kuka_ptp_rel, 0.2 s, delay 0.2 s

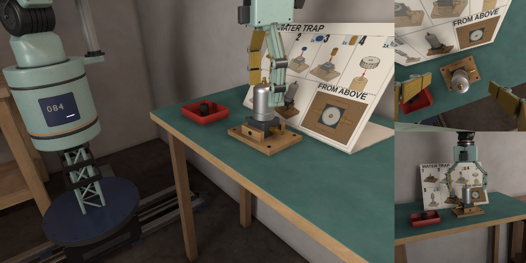R joints -30 49 85 0 46 149, 800 443 125, 0 0 -100, 87 -49 0, 172. Torso joints 162. Camera 1244 -16 330, -78 45 -43, 53 84 -9

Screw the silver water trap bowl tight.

PTP_REL {A1 0.00, A2 -0.67, A3 -0.17, A4 0.00, A5 0.82, A6 0.00}
GRIP(175.8)
